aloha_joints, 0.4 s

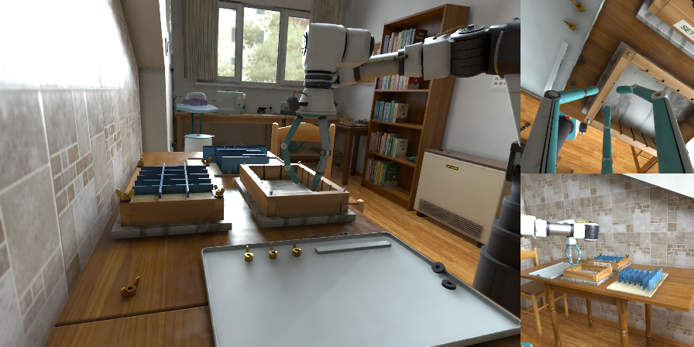R joints 72 68 -67 124 83 -95 166, 508 -318 100, 1 1 -100, -38 -93 -1, 42, tips 0 -27 200, 23 14 200, -24 14 200. Torso joints 274. Base. Camera 1008 131 288, -60 -76 -26, -79 61 5
[1.259, 1.178, -1.170, 2.162, 1.444, -1.656, 2.903, 0.24, 0.000, -0.027, 0.200, 0.023, 0.014, 0.200, -0.024, 0.014, 0.200, 0.274, 0.000, 0.000, 0.000]

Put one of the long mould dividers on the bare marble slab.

[1.244, 1.348, -1.132, 2.223, 1.506, -1.630, 2.841, 0.16, 0.000, -0.019, 0.200, 0.018, 0.010, 0.200, -0.017, 0.010, 0.200, 0.274, 0.000, 0.000, 0.000]
